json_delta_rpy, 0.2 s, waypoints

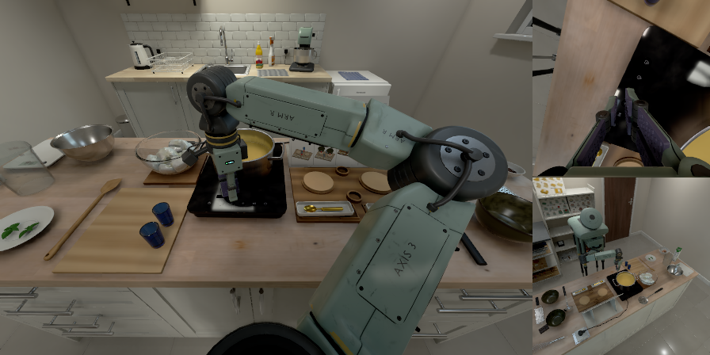R 595 88 111, 0 -1 -100, 92 39 0, 12. Base. Head 0 40. Camera 241 0 457, 77 0 -64, 0 -100 0

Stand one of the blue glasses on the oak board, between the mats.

{"arm": {"position": {"x": -2.9, "y": 58.0, "z": 7.0}, "rotation": {"roll": 0.5, "pitch": 0.0, "yaw": 5.0}}, "base": {"forward": -0.2, "left": 0.0, "turn_left": 0.0}}
